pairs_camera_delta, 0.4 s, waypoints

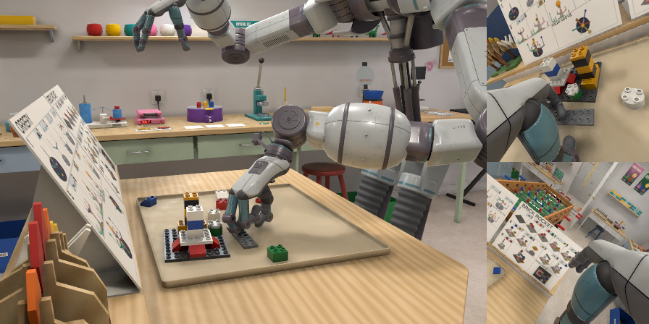R -247 -360 1434, 1 97 22, -90 10 -42, 119, tips 21 -14 152, 30 130 154, 6 130 155. L 16 154 1035, 1 98 22, 66 -17 73, 24, tips 24 -27 133, 25 -89 135, 8 -54 93. Camera 390, -1 -98 -22

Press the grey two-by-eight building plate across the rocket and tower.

R: position x=+0 y=+0 z=+0 rotation rx=-0.2 ry=+0.1 rz=-0.1 thumb thumb_x=+0 thumb_y=+0 thumb_z=+0 index index_x=+0 index_y=+0 index_z=+0 middle middle_x=+0 middle_y=+0 middle_z=+0 | L: position x=+13 y=+3 z=-4 rotation rx=-0.2 ry=+0.2 rz=-0.2 grip=+1 thumb thumb_x=+0 thumb_y=+0 thumb_z=+0 index index_x=+0 index_y=+0 index_z=+0 middle middle_x=+0 middle_y=+0 middle_z=+0
